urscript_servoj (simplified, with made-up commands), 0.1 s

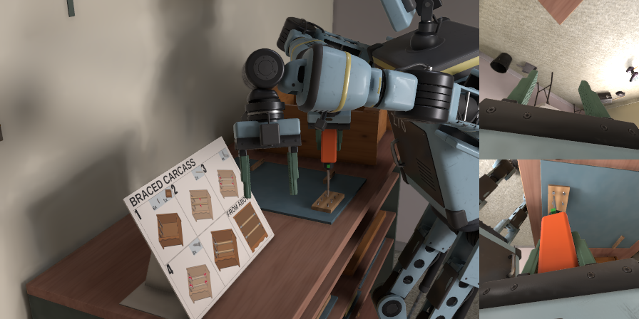R joints 130 6 -101 108 -63 93 25, 318 -21 207, -12 -31 -94, 95 -32 -1, 42. L joints 136 41 -112 50 -94 101 -90, 591 521 336, 1 36 -93, -100 4 0, 70. Torso joints 465. Base. Camera 769 1419 750, -13 -92 -36, -99 15 -2
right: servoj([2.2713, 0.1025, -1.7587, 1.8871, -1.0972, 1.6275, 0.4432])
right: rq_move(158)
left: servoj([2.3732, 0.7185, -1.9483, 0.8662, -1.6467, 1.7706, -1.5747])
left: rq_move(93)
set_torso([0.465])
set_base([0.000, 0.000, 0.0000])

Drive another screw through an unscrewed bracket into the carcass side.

right: servoj([2.2728, 0.1025, -1.7569, 1.8858, -1.0946, 1.6298, 0.4426])
right: rq_move(181)
set_base([0.000, 0.000, -0.0001])
